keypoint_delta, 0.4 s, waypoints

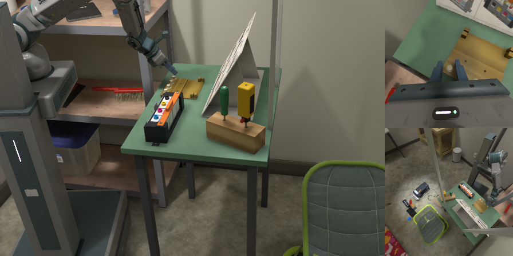R -131 800 1690, 58 79 20, 33 0 -95, 28. Base. Camera 856, -3 54 84, 100 6 0

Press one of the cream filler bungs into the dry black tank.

R500515499 B500500500
